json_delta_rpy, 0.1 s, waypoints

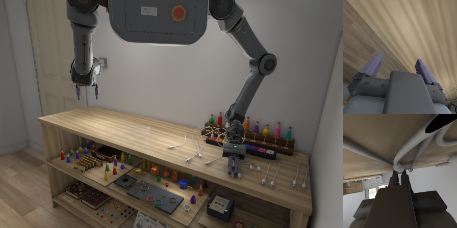R -115 -309 18, -73 38 -57, -47 -88 0, 11. L 544 347 206, 0 0 -100, 0 -100 0, 94. Base. Camera -800 120 479, 94 -22 -28, -21 -98 3

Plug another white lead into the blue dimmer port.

{"right": {"position": {"x": 0.4, "y": 1.0, "z": -1.3}, "rotation": {"roll": -0.3, "pitch": -0.6, "yaw": -0.4}, "grip": 0.00}, "left": {"position": {"x": -0.1, "y": 0.5, "z": 0.2}}, "base": {"forward": -0.1, "left": 0.0, "turn_left": 0.0}}
